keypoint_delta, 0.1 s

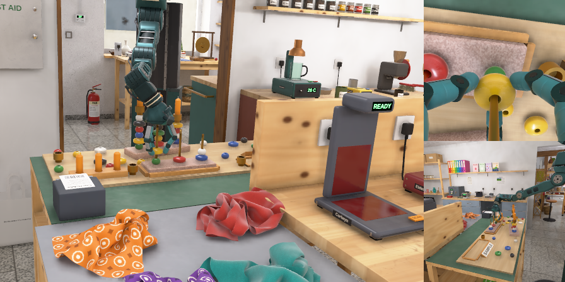R -159 433 1485, 0 100 0, -100 0 -5, 39, tips 0 -28 152, 24 14 153, -24 14 152. Base. Camera 525, 2 26 97, 100 -6 0

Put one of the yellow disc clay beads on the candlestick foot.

R501500500504501501495501500t500500500i501501500m499501500 B500500500
